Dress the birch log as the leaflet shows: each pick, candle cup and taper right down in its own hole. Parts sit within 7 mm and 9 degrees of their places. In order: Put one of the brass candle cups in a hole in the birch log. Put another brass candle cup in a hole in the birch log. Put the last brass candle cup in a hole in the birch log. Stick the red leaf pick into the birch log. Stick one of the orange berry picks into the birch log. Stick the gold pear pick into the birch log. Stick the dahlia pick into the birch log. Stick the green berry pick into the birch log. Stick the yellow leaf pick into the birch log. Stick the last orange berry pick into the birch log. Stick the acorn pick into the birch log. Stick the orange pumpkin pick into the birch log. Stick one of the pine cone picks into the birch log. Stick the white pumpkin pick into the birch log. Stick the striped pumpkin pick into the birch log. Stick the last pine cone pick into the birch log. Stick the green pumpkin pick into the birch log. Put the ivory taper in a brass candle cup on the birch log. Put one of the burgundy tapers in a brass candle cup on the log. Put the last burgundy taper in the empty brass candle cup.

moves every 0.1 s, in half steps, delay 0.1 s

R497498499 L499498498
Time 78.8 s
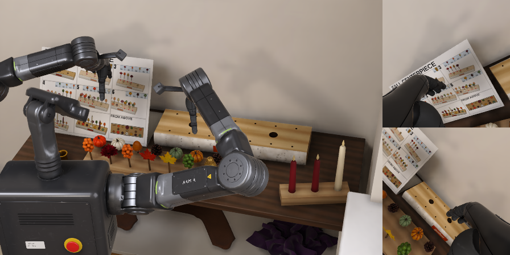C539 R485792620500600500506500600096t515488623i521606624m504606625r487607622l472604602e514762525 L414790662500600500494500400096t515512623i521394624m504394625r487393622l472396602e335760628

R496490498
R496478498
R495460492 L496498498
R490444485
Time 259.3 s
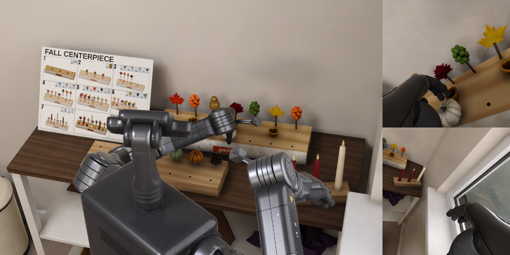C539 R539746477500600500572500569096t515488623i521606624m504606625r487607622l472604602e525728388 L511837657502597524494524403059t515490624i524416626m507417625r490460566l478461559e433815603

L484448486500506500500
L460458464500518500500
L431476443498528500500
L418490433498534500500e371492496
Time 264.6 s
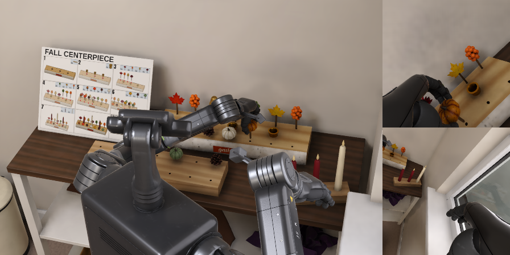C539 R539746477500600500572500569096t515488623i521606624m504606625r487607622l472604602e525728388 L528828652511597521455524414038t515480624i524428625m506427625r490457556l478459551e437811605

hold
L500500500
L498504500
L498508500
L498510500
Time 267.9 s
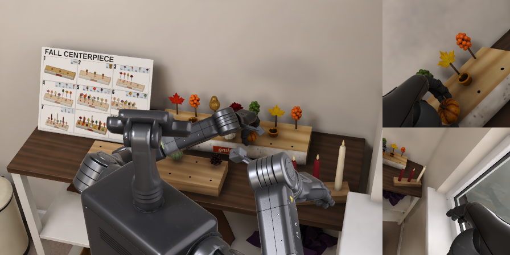C539 R539746477500600500572500569096t515488623i521606624m504606625r487607622l472604602e525728388 L528840652511597521455524414047t515484624i524422625m506422625r490457556l478459551e436816602

Lt500503500m500497500r500502507l500501504
Li499499500r500500504l500501503
Lr500500504l500500502
Lr500500502
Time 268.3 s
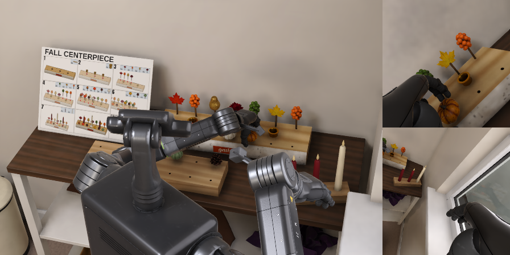C539 R539746477500600500572500569096t515488623i521606624m504606625r487607622l472604602e525728388 L528840652511597521455524414053t515488624i524419625m506419625r490459563l478461556e436816602

L500492502r500500502l501500502e497492506
L500482502r500500502
L496466500l500500502
L493452495r500501501l500500502
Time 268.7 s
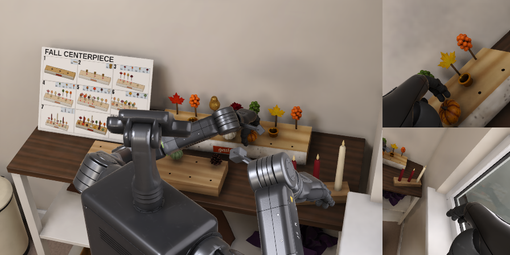C539 R539746477500600500572500569096t515488623i521606624m504606625r487607622l472604602e525728388 L528838652511597521455524414054t515488624i523419625m506419625r490459565l479461558e436814603

L478450480
L451462459
L427480440
L416490431
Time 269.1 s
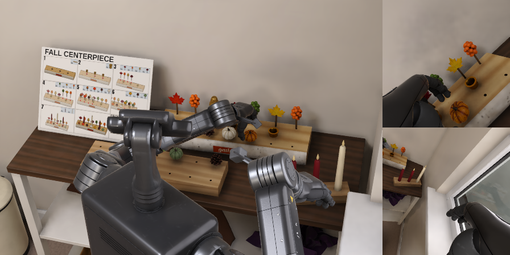C539 R539746477500600500572500569096t515488623i521606624m504606625r487607622l472604602e525728388 L520829645511597522456525414053t515488624i523419625m506419625r490460566l478461559e428814604

L416498429e413504494
L420506430e415498491
L429516439
L444526452
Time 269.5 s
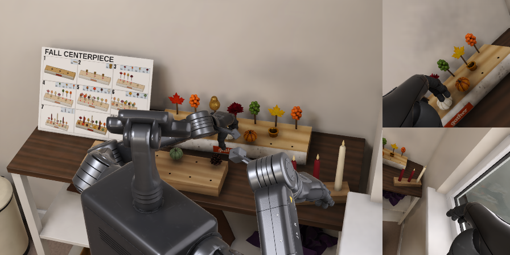C539 R539745477500600500572500569096t515488623i521606624m504606625r487607622l472604602e525728388 L504830632512597522456525414053t515488624i523419625m506419625r490460566l478461559e412814603

L462532468
L480532484
L493524495
hold
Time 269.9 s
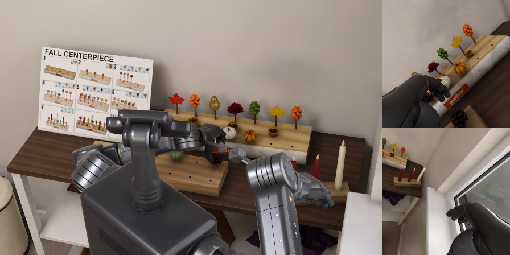C539 R539745477500600500572500569096t515488623i521606624m504606625r487607622l472604602e525728388 L498835628511597522455524414053t515488624i523419625m506419625r490460566l478461559e405815600

hold
hold
L502514504t500497500i500503500m500503500
L503528506t500495500i500505500m500505500
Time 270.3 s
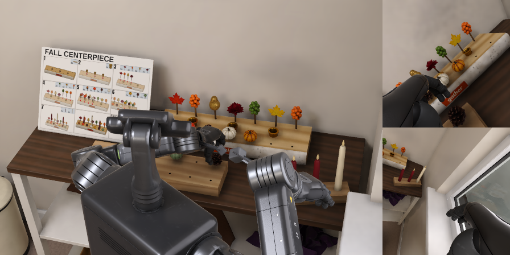C539 R539745477500600500572500569096t515488623i521606624m504606625r487607622l472604602e525728388 L498837628511597521455524414051t515486624i523420625m506421625r490460566l478461559e405816600

L503536506t500495500m500505500
L502530504t500495500i500505500m500505500
L502522504t500496500i500505500m500505500
L502516502t500496500i500505500m500505500
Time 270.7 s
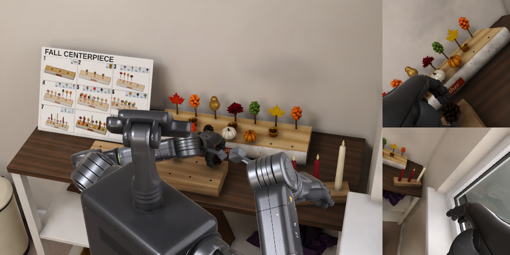C539 R539745477500600500572500569096t515488623i521606624m504606625r487607622l472604602e525728388 L499842629511597521455524414040t515481624i523426625m506426625r490460566l478461559e404817598

L502508502t500496500i500505500m500505500
Lt500496500i500505500m500501500
Lt500500499i500501500
Lt500495499i500503499m500503499
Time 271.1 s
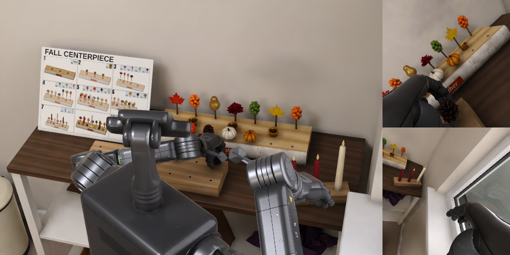C539 R539745477500600500572500569096t515488623i521606624m504606625r487607622l472604602e525728388 L499843629511597522455524414035t515479624i524429626m506429626r490460566l478461559e404818598

Lt501489498i499505499m500507498r500500497l501500498
L502500502t501486497i499508498m500508497
L502490502r500500497l501500497
L502476502t501487497i499508498m500508498r500500497
L502454502r500500497l501500498
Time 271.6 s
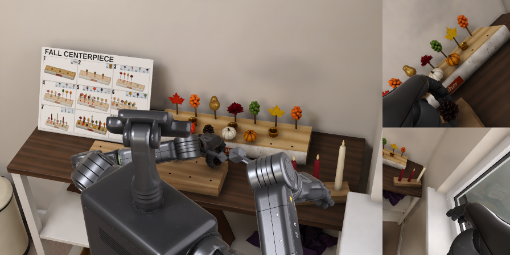C539 R539745477500600500572500569096t515488623i521606624m504606625r487607622l472604602e525728388 L499842629511597521455524414032t515476624i524430625m507430625r490460563l479461557e405817599

L506440503r500500497l500500498
L532438515r500500497l500500498e545486525
L563446527e577490526
L591464540r500499497l500499498
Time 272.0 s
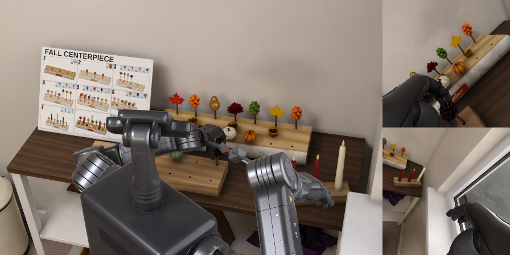C539 R539745477500600500572500569096t515488623i521606624m504606625r487607622l472604602e525729388 L504831631511597522456524414031t515476624i523430625m507431625r490460559l479460554e413815602

L606480545
L612488548
L610490548r499499499l500499498
L604490547
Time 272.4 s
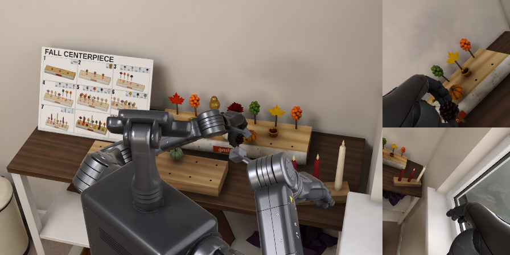C539 R539746477500600500572500569096t515488623i521606624m504606625r487607622l472604602e525728388 L522828638511597521455523414031t515476624i523430625m507431625r490459557l479459552e434814604

L597492544
L583496537m499507498r500498499e578474497
L566502529
L543508521
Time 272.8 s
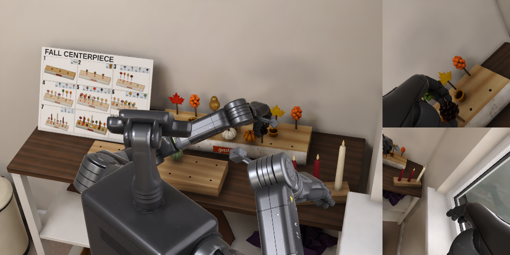C539 R539746477500600500572500569096t515488623i521606624m504606625r487607622l472604602e525729388 L541827646510597521455523414031t515476624i523430625m506431625r490457556l478459551e450809603

L524512513
hold
L500504502
hold
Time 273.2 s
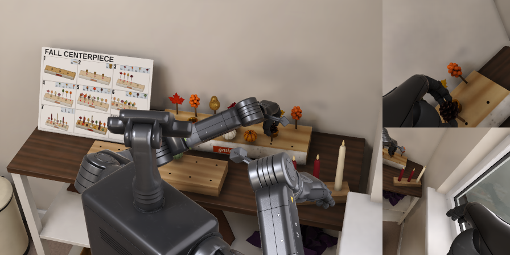C539 R539746477500600500572500569096t515488623i521606624m504606625r487607622l472604602e525728388 L545828647511597521455524414031t515476624i523430625m506431625r490457556l478459551e453809602

hold
hold
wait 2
L496500502
hold
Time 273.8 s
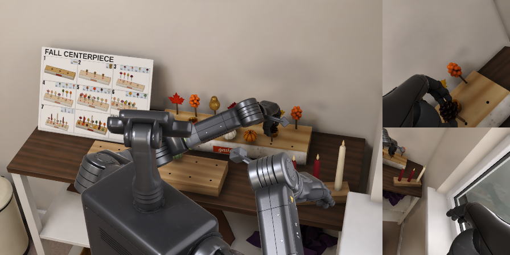C539 R539746477500600500572500569096t515488623i521606624m504606625r487607622l472604602e525728388 L545828647511597521455524414031t515476624i523430625m506431625r490457556l478459551e453809602

hold
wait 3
L498504502
L498506502
L498510502
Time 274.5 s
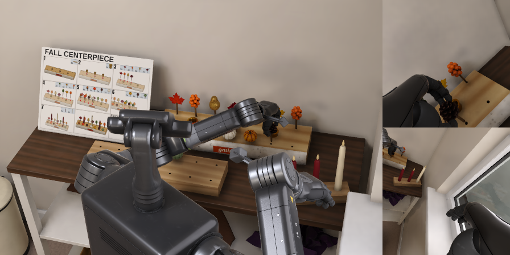C539 R539746477500600500572500569096t515488623i521606624m504606625r487607622l472604602e525728388 L544829648511597521455524414031t515476624i523430625m506431625r490457556l478459551e453809602

L498510500
L500512500
L500510500
L500510502
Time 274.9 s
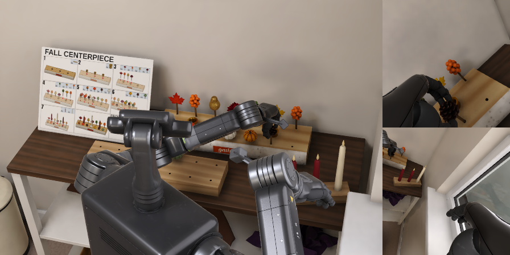C539 R539746477500600500572500569096t515488623i521606624m504606625r487607622l472604602e525728388 L544831647511597521455524414031t515476624i523430625m506431625r490457556l478459551e452810601

L500510502
L500512502
L500512500
L500512500
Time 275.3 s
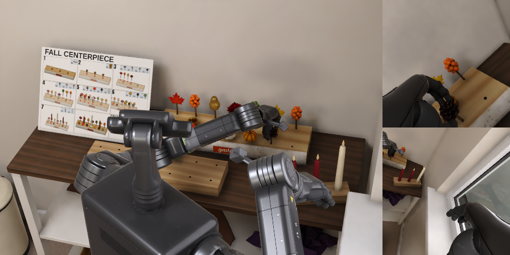C539 R539746477500600500572500569096t515488623i521606624m504606625r487607622l472604602e525728388 L544834648511597521455524414031t515476624i523430625m506431625r490457556l478459551e452811601

L500512500
L500512500
L500512500
L500512500
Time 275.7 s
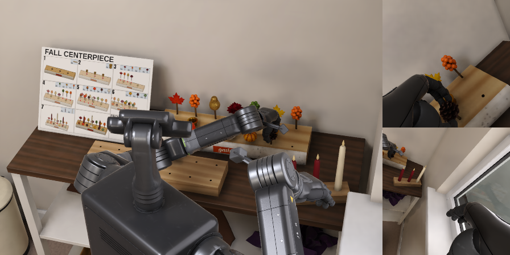C539 R539746477500600500572500569096t515488623i521606624m504606625r487607622l472604602e525728388 L544836647511597521455524414031t515476624i523430625m506431625r490457556l478459551e452812600

L500512502
L500510502
L500510500
L500510500
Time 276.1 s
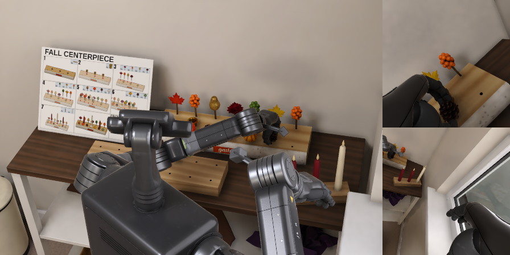C539 R539746477500600500572500569096t515488623i521606624m504606625r487607622l472604602e525728388 L544838648511597521455524414031t515476624i523430625m506431625r490457556l478459551e452813600

L500508500
hold
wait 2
Lt500494499i500504499m500503499
Lt500501500i500501500m500501500
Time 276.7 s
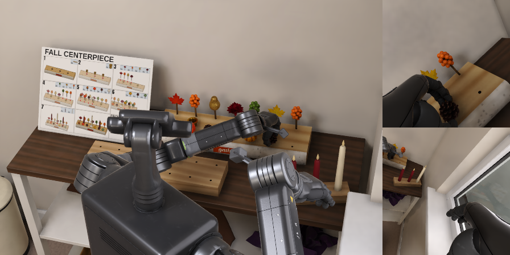C539 R539746477500600500572500569096t515488623i521606624m504606625r487607622l472604602e525728388 L545839647511597521455524414031t515476624i523430625m506431625r490457556l478459551e452813599

Li500499500m500499500
Lt500501500i500498500m500498500
Lt500501500i500497500m500497500
Lt500502500i500497500m500497500
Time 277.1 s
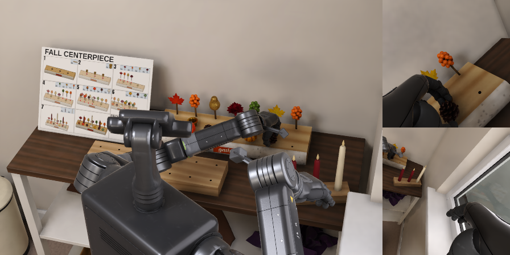C539 R539746477500600500572500569096t515488623i521606624m504606625r487607622l472604602e525728388 L545839647511597521455524414035t514478624i524428625m506429625r490457556l478459551e452813599

Lt500509500i500492500m500489500r500501504l500500502
Lt501510500i500491500m500489500l500501503
Lr500502507l501502506
Ll500501503
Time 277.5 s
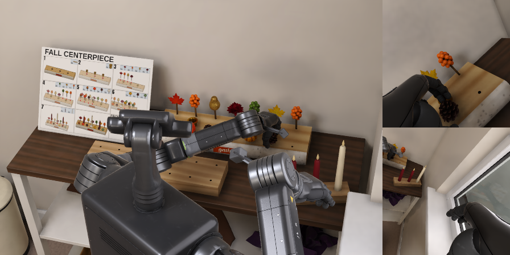C539 R539746477500600500572500569096t515488623i521606624m504606625r487607622l472604602e525728388 L545839647511597521455524414055t515488624i524419625m506418625r490458560l478460554e452813599

Lr500499503
Lr500500502l500500502
Lm501500500r500500502
hold
L498492502r500501501l501500502
